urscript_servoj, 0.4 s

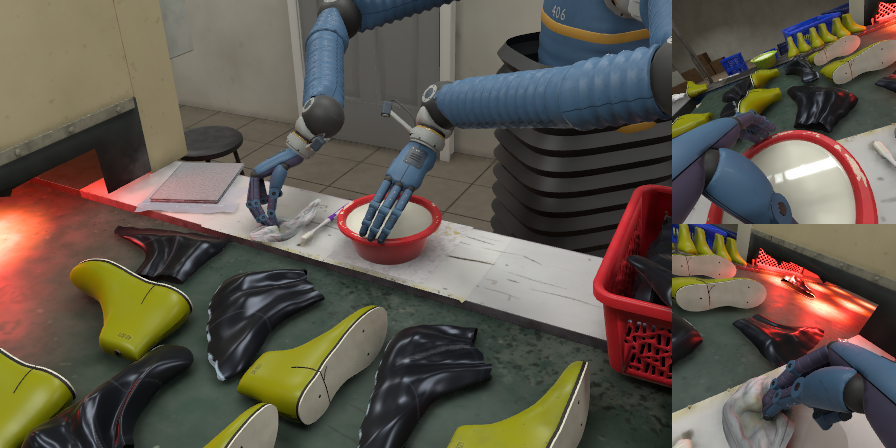R joints 80 15 -96 90 -150 66 -66, 798 175 778, 17 38 -91, 96 -26 7, 0, tips 15 35 144, 24 43 142, 7 47 143, -9 36 58. L joints 97 63 -116 133 -149 87 -34, 608 315 828, 36 -17 -91, -52 -85 -5, 116, tips 15 50 122, 23 -135 125, 7 -136 125, -10 -136 120. Torso joints 332. Camera 887 1419 1452, -15 -86 -49, -97 21 -7
servoj([1.3984, 0.2602, -1.6777, 1.5739, -2.6115, 1.1488, -1.1569]) # right
rq_move(255) # right
set_thumb([0.015, 0.035, 0.144]) # right
set_index([0.024, 0.043, 0.142]) # right
set_middle([0.007, 0.047, 0.143]) # right
set_ring([-0.009, 0.036, 0.058]) # right
servoj([1.6915, 1.0915, -2.0251, 2.3183, -2.5947, 1.5201, -0.5866]) # left
rq_move(0) # left
set_thumb([0.015, 0.050, 0.122]) # left
set_index([0.023, -0.135, 0.125]) # left
set_middle([0.007, -0.136, 0.125]) # left
set_ring([-0.010, -0.136, 0.120]) # left
set_torso([0.332])

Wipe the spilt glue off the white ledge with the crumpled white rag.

servoj([1.4204, 0.3292, -1.6971, 1.6714, -2.5566, 1.2843, -1.1495]) # right
rq_move(157) # right
set_thumb([0.015, 0.009, 0.144]) # right
set_index([0.023, 0.073, 0.142]) # right
set_middle([0.006, 0.073, 0.142]) # right
set_ring([-0.009, 0.033, 0.069]) # right
servoj([1.6841, 1.0892, -2.0311, 2.3153, -2.6126, 1.5170, -0.5814]) # left
set_thumb([0.011, 0.046, 0.125]) # left
set_middle([0.006, -0.135, 0.125]) # left
set_ring([-0.012, -0.132, 0.121]) # left
